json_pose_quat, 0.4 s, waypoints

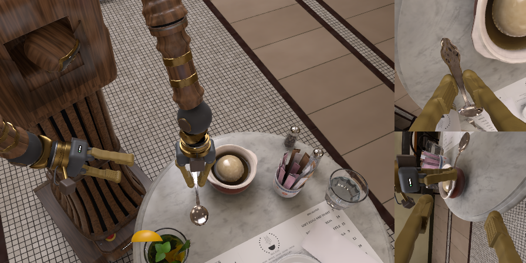R 392 -8 159, 54 70 -47, -29 -37 -88, 71. L 508 124 101, 17 -10 -98, 57 82 1, 9. Camera 788 -149 863, -42 40 -82, 66 75 3
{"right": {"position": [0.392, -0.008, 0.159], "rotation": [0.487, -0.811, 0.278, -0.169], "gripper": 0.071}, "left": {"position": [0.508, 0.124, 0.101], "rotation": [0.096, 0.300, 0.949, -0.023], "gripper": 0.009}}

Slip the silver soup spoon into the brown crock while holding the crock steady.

{"left": {"position": [0.530, 0.157, 0.132], "rotation": [0.000, 0.509, 0.861, 0.011], "gripper": 0.000}}
